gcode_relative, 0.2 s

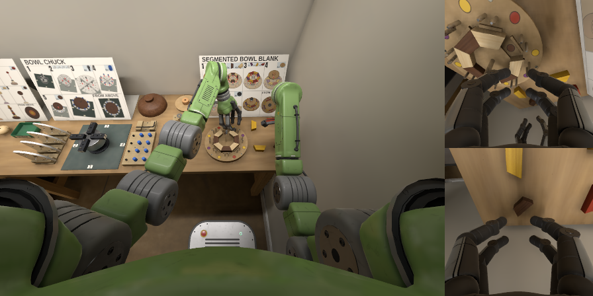R 503 -278 94, -4 -28 -96, 100 -1 -4, 36, tips 19 -26 146, 18 26 147, -18 26 146, -18 -26 147. L 583 -52 87, -24 -30 -92, 83 -56 -3, 26, tips 18 21 146, 18 -21 147, -18 -21 146, -18 20 146. Base. Head 0 60. Camera 100 -1 713, 49 0 -87, 0 -100 0

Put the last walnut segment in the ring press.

T1 G91 G1 X2.8 Y-1.5 Z-9.0 A-2.7 B0.6 C-15.7 S35.6
T2 G91 G1 X10.7 Y35.9 Z20.1 A2.1 B-1.2 C4.5 S25.7
T2 M100 (middle) 0.0 1.3 -0.2
